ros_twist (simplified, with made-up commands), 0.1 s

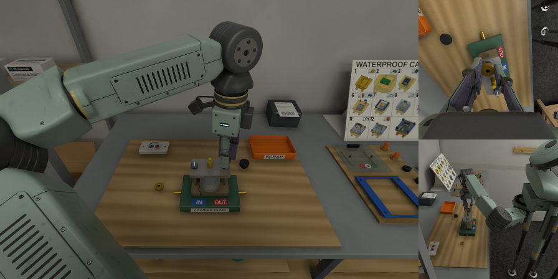R 586 -41 1024, -1 0 -100, -96 29 1, 22. Base. Head 0 39. Camera 242 0 1357, 78 0 -63, 0 -100 0

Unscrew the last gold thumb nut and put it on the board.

twist: {linear: {x: -0.004, y: -0.010, z: 0.080}, angular: {x: 0.00, y: -0.06, z: -0.32}}
gripper: {position: 0.014}
cmd_vel: {linear: {x: 0.000, y: 0.000}, angular: {z: 0.00}}
head: {pan: 0.00, tilt: 0.00}
